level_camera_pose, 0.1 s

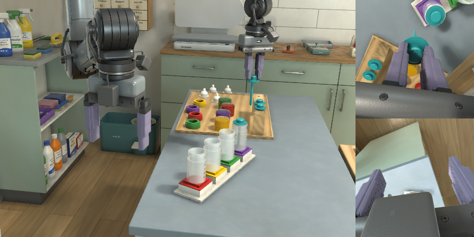R -108 324 764, 0 100 0, -95 0 32, 94. L 242 331 1310, 1 100 0, -98 0 -21, 22. Base. Camera 605, 1 35 94, 100 -2 0
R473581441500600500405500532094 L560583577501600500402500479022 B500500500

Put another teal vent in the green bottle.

L554583567500600500402500479016
